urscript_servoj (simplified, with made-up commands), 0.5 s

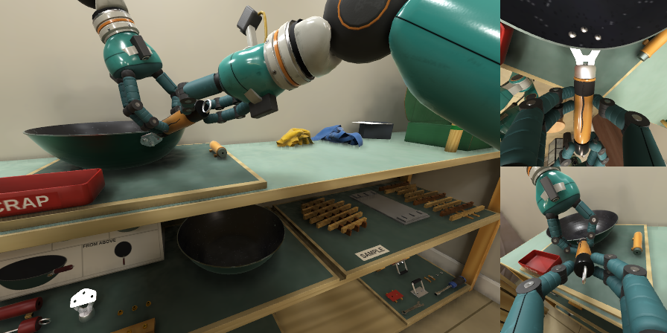R joints 78 14 -45 106 48 -52 103, 430 264 934, 16 93 -33, 96 -22 -14, 22, tips 0 -21 145, 12 18 147, -12 18 147. L joints 137 115 -111 117 -65 64 15, 444 357 909, 20 -34 -92, 97 -10 24, 21, tips 0 19 145, 12 -19 146, -12 -18 146. Torso joints 374. Base. Camera 177 43 942, 85 44 -30, 46 -89 0
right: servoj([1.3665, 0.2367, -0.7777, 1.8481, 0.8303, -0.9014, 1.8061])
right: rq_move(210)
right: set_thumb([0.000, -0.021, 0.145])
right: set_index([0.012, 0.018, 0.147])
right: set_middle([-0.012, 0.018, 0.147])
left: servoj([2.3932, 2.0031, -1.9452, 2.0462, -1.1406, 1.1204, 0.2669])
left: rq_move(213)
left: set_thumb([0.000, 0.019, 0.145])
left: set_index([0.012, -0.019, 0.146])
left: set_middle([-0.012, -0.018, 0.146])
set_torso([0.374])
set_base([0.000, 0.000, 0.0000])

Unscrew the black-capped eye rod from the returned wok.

right: servoj([1.3493, 0.2193, -0.7629, 1.8460, 0.8247, -0.9152, 1.8674])
right: rq_move(249)
right: set_thumb([0.000, 0.016, 0.123])
right: set_index([0.012, -0.012, 0.132])
right: set_middle([-0.012, -0.013, 0.131])
left: servoj([2.3919, 1.9971, -1.9467, 2.0400, -1.1369, 1.1242, 0.2617])
left: rq_move(243)
left: set_thumb([0.000, -0.016, 0.127])
left: set_index([0.012, 0.012, 0.129])
left: set_middle([-0.012, 0.011, 0.130])
set_base([0.000, 0.000, 0.0001])
